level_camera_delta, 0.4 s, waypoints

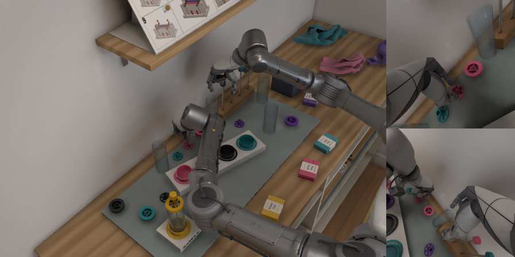R 55 869 1103, 0 100 0, -94 0 33, 43, tips 12 10 134, 17 91 135, 7 47 80, -11 43 71. L -85 1036 1022, 0 100 0, 50 0 -87, 11, tips 15 -31 134, 17 -69 136, 7 -47 81, -11 -43 71. Base. Camera 1084, -4 69 72, 100 6 0

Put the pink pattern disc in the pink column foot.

R500500500500500500499t500500500i500500500m500500500r500500500 L500511500500500500492t501495501i501508500m499500500r500500499 B500500500
